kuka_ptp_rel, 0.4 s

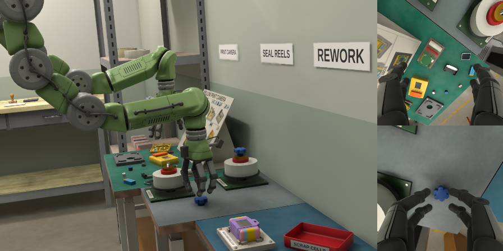R joints 10 2 30 62 142 116 -140, 509 -269 51, -1 1 -100, 2 -100 -1, 35, tips 19 -26 147, 18 25 147, -18 26 147, -18 -25 147. L joints -15 37 2 68 130 135 160, 602 58 166, 0 -1 -100, -96 -27 0, 126, tips 18 74 147, 18 -74 147, -18 -74 147, -18 74 147. Torso joints 844. Base. Camera -178 -1411 485, 50 85 -18, 85 -51 -8

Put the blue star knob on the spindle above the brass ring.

R: PTP_REL {A1 0.36, A2 0.66, A3 -0.84, A4 -0.75, A5 0.73, A6 -1.36, A7 0.36}
R: GRIP(35.5)
